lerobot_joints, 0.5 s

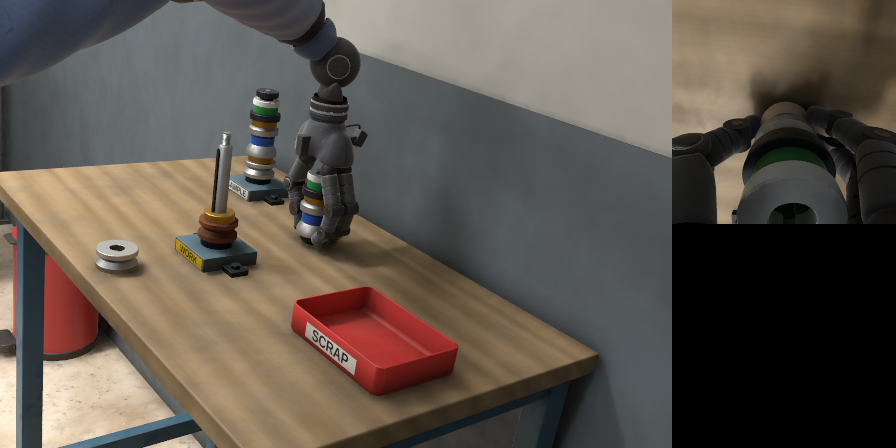R joints 118 -12 -131 57 -64 47 -119, 919 192 30, 0 0 -100, 17 -99 0, 45, tips 0 -34 177, 15 33 178, -15 34 178. Torso joints 447. Camera 303 -885 497, 49 80 -35, 87 -47 14
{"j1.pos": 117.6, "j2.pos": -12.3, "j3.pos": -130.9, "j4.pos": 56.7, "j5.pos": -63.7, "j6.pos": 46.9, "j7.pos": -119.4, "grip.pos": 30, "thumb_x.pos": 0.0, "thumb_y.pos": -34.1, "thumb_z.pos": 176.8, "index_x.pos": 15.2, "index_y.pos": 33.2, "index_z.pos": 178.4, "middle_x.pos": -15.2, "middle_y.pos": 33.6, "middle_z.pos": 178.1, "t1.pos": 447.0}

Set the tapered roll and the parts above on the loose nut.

{"j1.pos": 117.3, "j2.pos": -12.3, "j3.pos": -131.0, "j4.pos": 56.6, "j5.pos": -63.5, "j6.pos": 46.7, "j7.pos": -119.4, "grip.pos": 20, "thumb_x.pos": 0.0, "thumb_y.pos": -13.2, "thumb_z.pos": 170.4, "index_x.pos": 15.2, "index_y.pos": 16.7, "index_z.pos": 174.0, "middle_x.pos": -15.2, "middle_y.pos": 17.1, "middle_z.pos": 173.7, "t1.pos": 447.1}
